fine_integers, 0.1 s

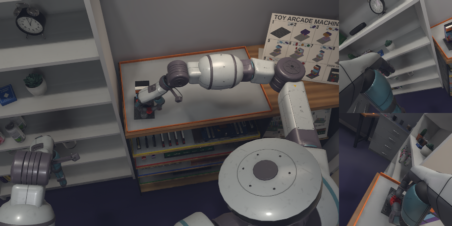R 745 59 54, 3 4 -100, 42 91 5, 6, tips 24 39 133, 26 77 135, 9 55 85. L 561 473 274, 0 0 -100, -100 0 0, 119, tips 21 14 152, 30 -130 154, 6 -130 154. Camera 28 340 1183, 49 -26 -83, -47 -88 0
74476,5893,5366,6737,30440,714,616,2393,3917,13298,2632,7678,13525,855,5468,8477,56113,47282,27415,22213,-22207,-23,11900,2137,1351,15194,2991,-12959,15360,575,-13010,15448

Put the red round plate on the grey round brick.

75245,7414,5267,6736,30400,758,304,2470,4199,13178,2638,7440,13416,857,5468,8490,56137,47247,27436,22202,-22216,-2,11900,2136,1351,15194,2991,-12958,15360,574,-13010,15448
